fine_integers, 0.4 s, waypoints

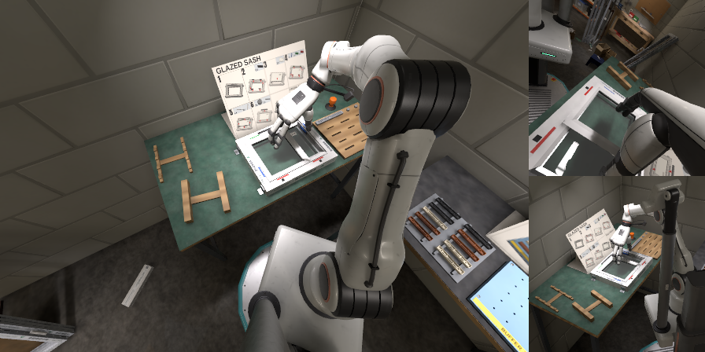R 531 236 101, 1 -1 -100, -74 68 -1, 136, tips 21 -16 175, 34 148 177, 9 148 178, -14 57 94, -31 55 84. Base. Camera 4 178 698, 46 15 -87, 32 -95 0
53095,23568,10058,-12618,28754,-230,13630,2116,-1587,17513,3391,14818,17718,910,14838,17784,-1397,5705,9393,-3051,5547,8428,0,0,0

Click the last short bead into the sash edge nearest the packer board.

53421,22470,10531,-12820,28917,1277,11089,2148,370,17669,3372,13260,17847,899,13268,17777,-1410,5703,9352,-3025,5559,8434,6,-7,-1
